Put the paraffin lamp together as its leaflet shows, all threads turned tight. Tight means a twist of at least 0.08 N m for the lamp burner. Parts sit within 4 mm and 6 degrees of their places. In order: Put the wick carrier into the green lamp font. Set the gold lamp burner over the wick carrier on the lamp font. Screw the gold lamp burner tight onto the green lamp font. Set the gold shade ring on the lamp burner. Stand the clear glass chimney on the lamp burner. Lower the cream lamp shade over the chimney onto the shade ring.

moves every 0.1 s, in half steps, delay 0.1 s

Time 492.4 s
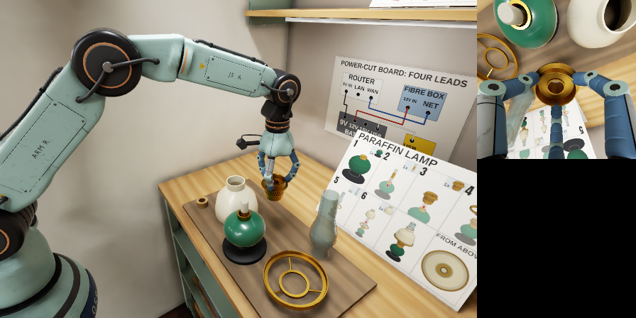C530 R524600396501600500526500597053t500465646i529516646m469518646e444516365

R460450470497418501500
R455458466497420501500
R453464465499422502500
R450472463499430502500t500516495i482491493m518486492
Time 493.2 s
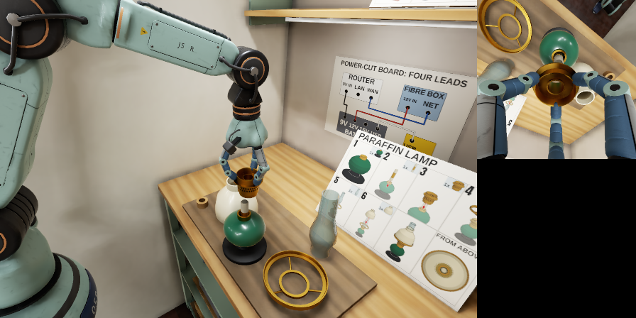C530 R506589382501600499440501580053t500465646i528517646m469517646e426502356

R492526495
R498518499i484490494
hold
hold
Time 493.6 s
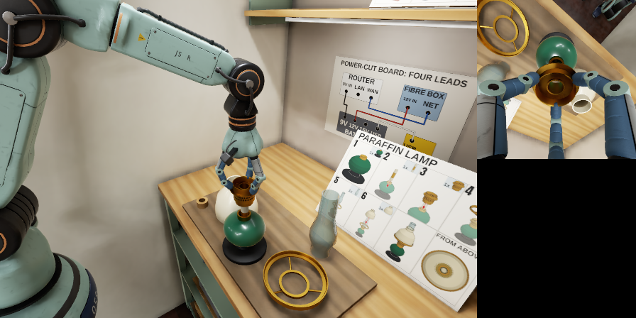C530 R504594381501600499438501579053t500465646i528516646m469517646e425501356

hold
R500500500
R498504499
R499506497
R499506497498500499500
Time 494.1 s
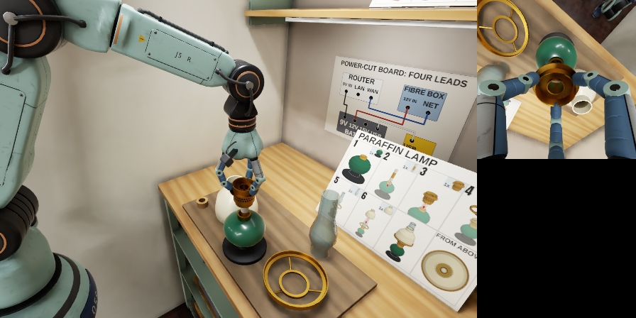C530 R504595381501600499438501579053t500465646i529516646m469517646e426501356

R499506497
R498504499
R500504500
R500506500
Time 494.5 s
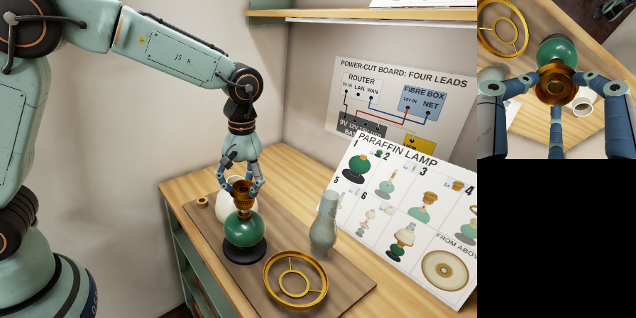C530 R504596380501600498438502579053t500465646i529516646m469517646e426501356

R500508500
R500508500
R500510500
R500510500
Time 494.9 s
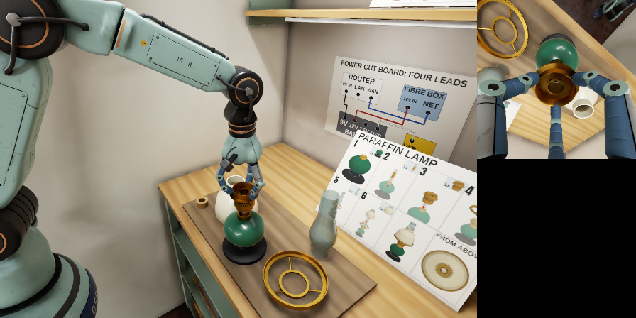C530 R504598380501600498438502579053t500465646i529516646m469517646e426502356

R500510500
R498510499
R498510499
R500510500
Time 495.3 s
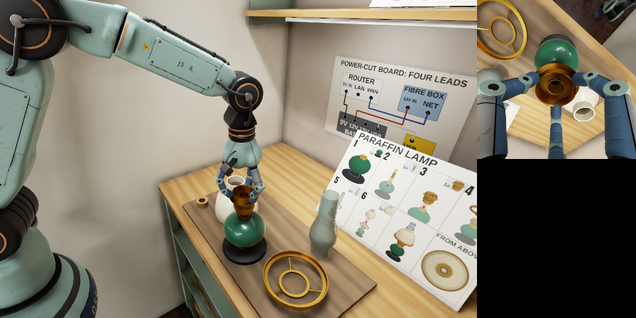C530 R504601380501600498438502579053t500465646i529516646m469517646e427502356

R500512500
R500512500
R500510500i485489494
R500510500
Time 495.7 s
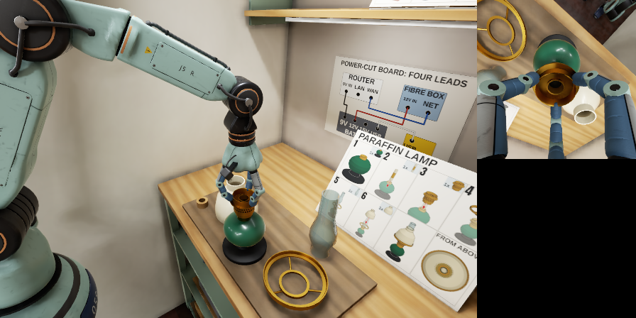C530 R504603380501600498438502579053t500465646i529516646m469517646e428503357

R500508500
R500506500
R500506500
R500504500
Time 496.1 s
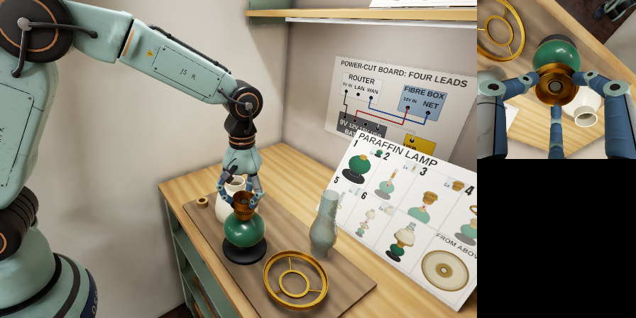C530 R504605380501600498438502579053t500465646i529516646m469517646e428503357

R500502500
R500500500
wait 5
R500500500500530500500
R500500500500562500500
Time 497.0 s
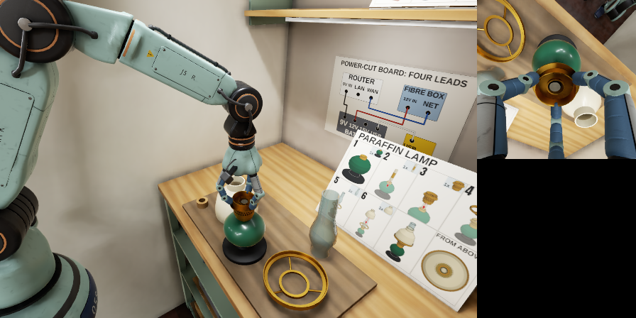C530 R504605380501600498438502579053t500465646i529516646m469517646e428503357

R502500501500584500500
R502500501500598500500
R502500501500604500500
R502500501500604500500i483491494m517485492
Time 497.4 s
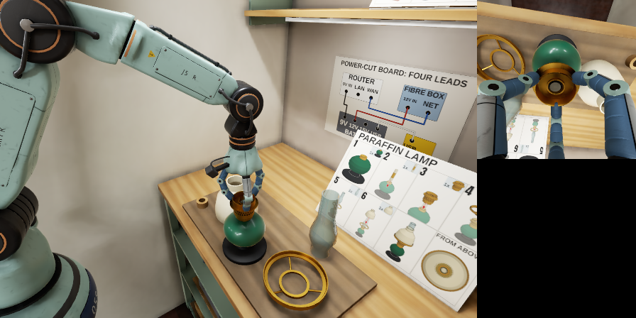C530 R504605381500600498503502600053t500465646i529515646m469517646e429504357

R502500501500602500500
R502500501500602500500
R502500501500602500500
R502500501500604500500
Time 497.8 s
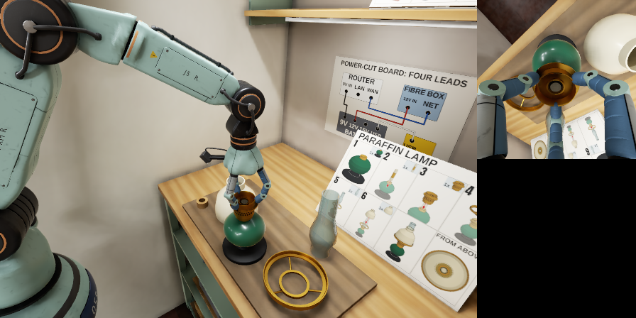C530 R504605381499600499572502570053t500465646i529516646m469517646e430504357

R502500501500602500500
R503500499500602500500
R503500499500604500500i485490495
R501500498500604500500
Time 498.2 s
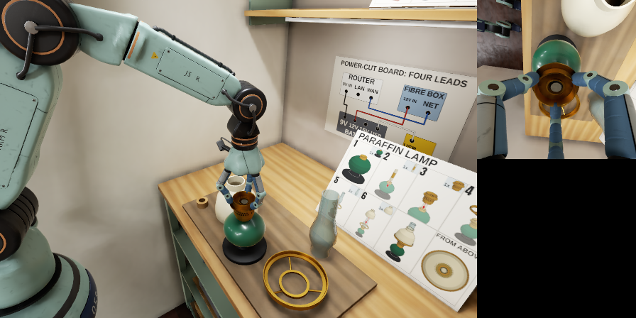C530 R504605381498600500600502509053t500465646i528516646m468516646e430504357

R501500498500604500500
R501500498500602500500
R500500500500602500500
R500500500500602500500
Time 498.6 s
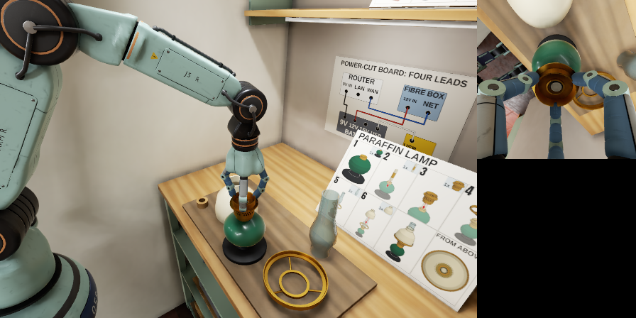C530 R504605381499600501577502436053t500465646i528516646m468516646e430504357

R500500500500604500500
R500500500500604500500
R500500500500604500500
R500500500500604500500
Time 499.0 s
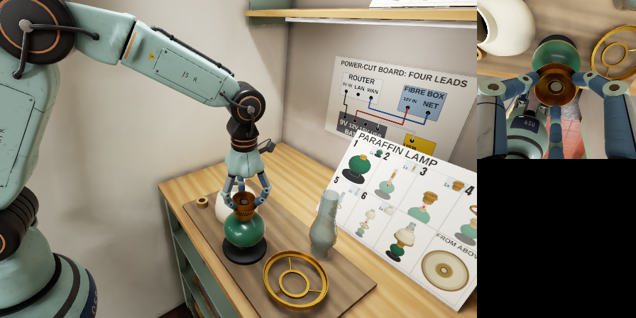C530 R504605380500600502500502400053t500465646i528516646m468516646e429503356

R500500500500602500500t499517494i486489494m519487492
R500500500500600500500
R500500500500590500500
R500500500500574500500
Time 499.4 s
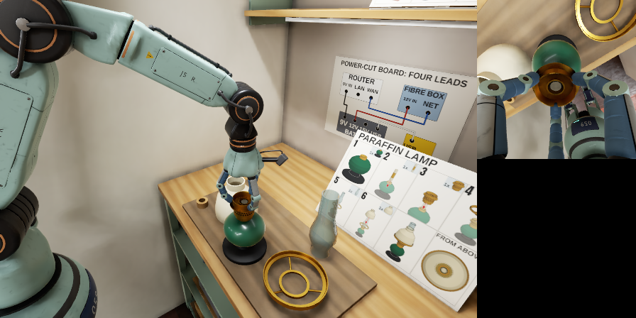C530 R504605380502600501431502427053t500465646i529516646m469517646e429503356

R500500500500544500500
hold
hold
hold
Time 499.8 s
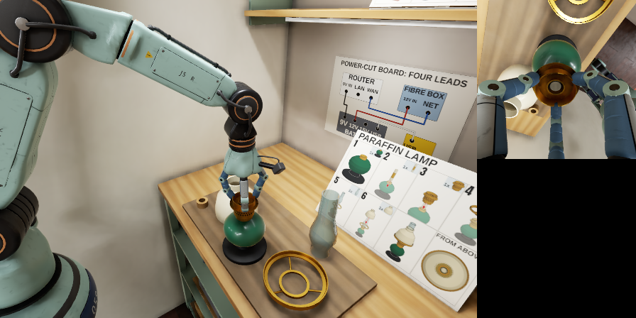C530 R504605380502600500414502449053t500465646i529516646m469517646e428503356

R502500501500500500500t500509498i493495498m510493497
Rt500501500i499500500m501500500
Rt500498500i502501500m498501500
R500500500500496500500t500496500i503501500m496501500
R501502503499466502500t500494500i507503500m495502500
R501500503498432503500i506504500m496502500
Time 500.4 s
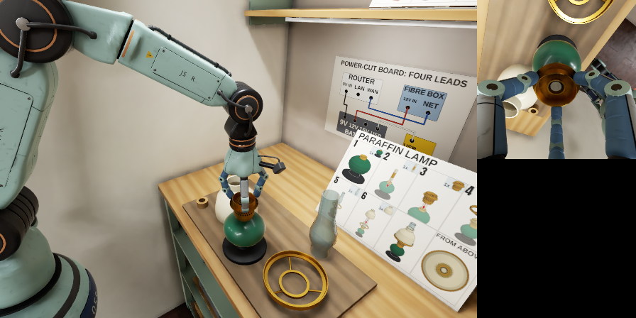C530 R504605380502600500417501445060t500462646i532518646m466519646e429503357

R501500503499408502500i504503500m498502500
R499500502500394500500
R498500499500386500500
R500500500500384500500
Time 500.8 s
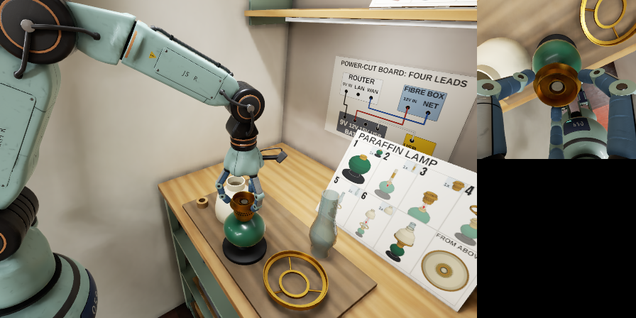C530 R504605381501600500464500407069t500458646i536521646m463521646e429504357

R500500500500386500500
R500500500500386500500
R500500500500384500500
R500500500500384500500
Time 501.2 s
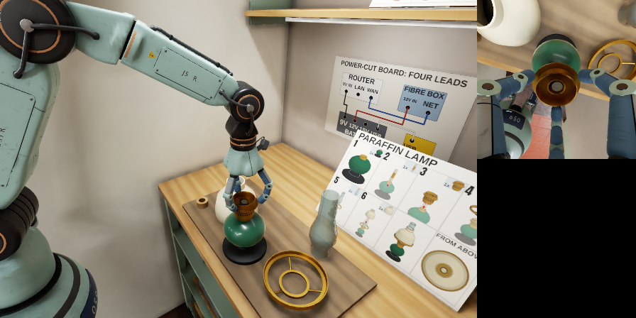C530 R504605381501600500557499418069t500458646i537521646m463521646e429503357

R500500500500384500500
R500500500500386500500
R500500500500386500500
R500500500500386500500
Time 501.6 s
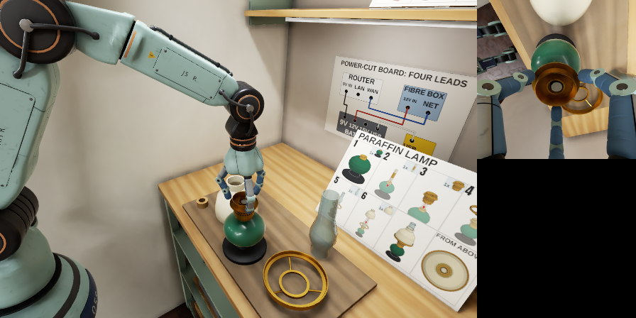C530 R504605381501600500598499481069t500458646i537521646m463521646e429503357

R501500498500384500500
R501500498500386500500
R500500500500386500500
R499500502500384500500
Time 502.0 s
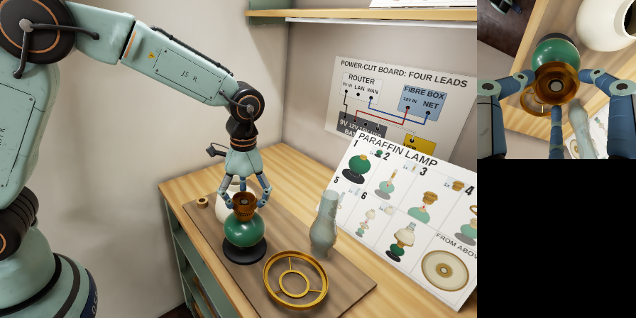C530 R504605380500600500571499570069t500458646i537521646m463521646e429503357

R500500500498384499500
R500502500498386499500
R500500500500386500500
R500500500500384500500
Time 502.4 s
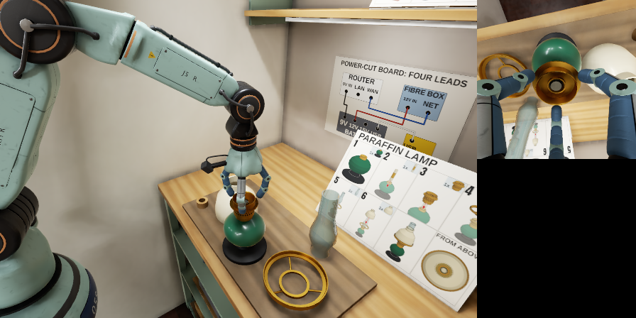C530 R504605381500600500492500600069t500458646i537521646m463521646e429504357

R500500500500386500500
R500500500500386500500
R500500500500384500500
R500500500500386500500
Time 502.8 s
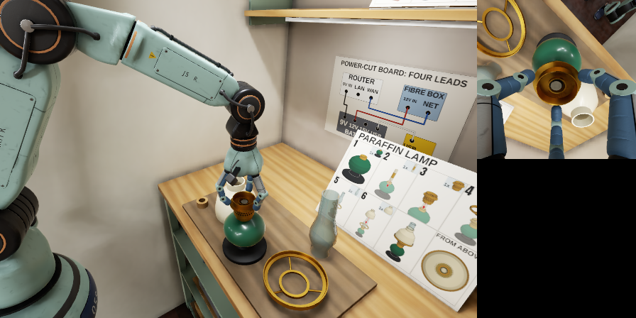C530 R504605381500600500418500558069t500458646i537521646m463521646e429504357

R500500500500400500500
R500500500500420500500
R500500500500452500500
hold
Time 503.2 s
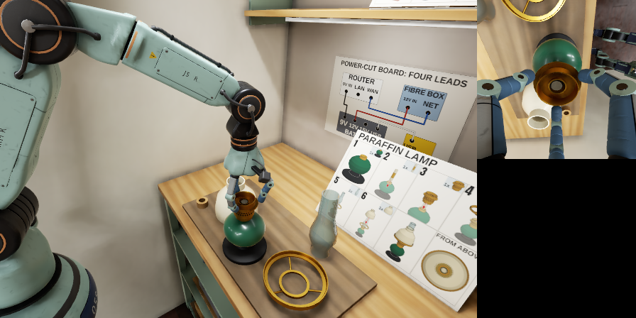C530 R504605381500600500400500493069t500458646i537521646m463521646e430504357

R500500500500498500500
hold
Rt500505500i495497500m505497500
Rt500511500i490494500m510494500
Rt500511500i490494500m510494500
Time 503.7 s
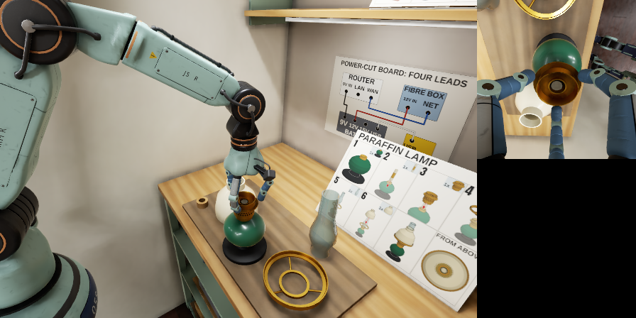C530 R504605381500600500400500490063t500461646i534520646m466520646e430504357

Rt500501500i499500500m501500500
R500500500500506500500t500504498i492496497m507496497
R500502500500532500500t500510496i484491494m515491494
R500502500500560500500t500515495i479488492m520488492
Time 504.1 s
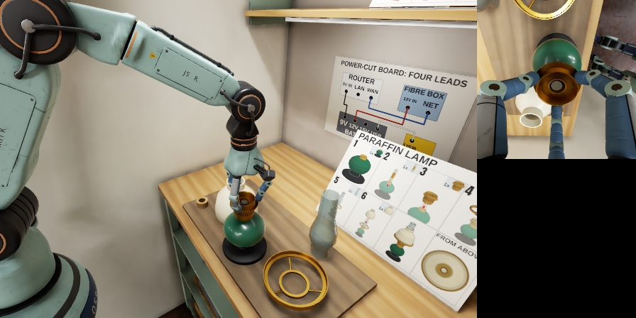C530 R504605381500600500400500495055t500465646i531518646m469518646e430504357

R500500500500586500500m519489493
R500500500500600500500
R501500498500604500500i480490493
R501500498500608500500
